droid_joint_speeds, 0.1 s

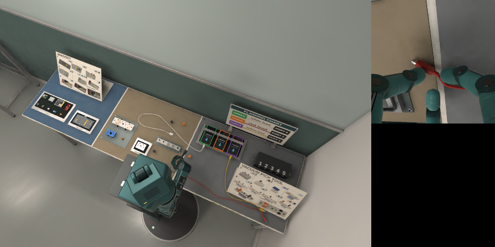R joints -89 -12 109 39 -73 126, 0 261 29, -12 -3 -99, 78 -62 -8, 23, tips 0 -20 153, 17 10 152, -17 10 152. Torso joints 825. Base. Camera 286 -122 1848, -18 36 -91, 92 38 -3

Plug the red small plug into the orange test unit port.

[0.25, 0.49, -0.52, 0.23, -0.64, 0.23, 0.85, 0.000, 0.000, 0.000, 0.000, 0.000, 0.000, 0.000, 0.000, 0.000, 0.001, 0.000, 0.000, 0.00]
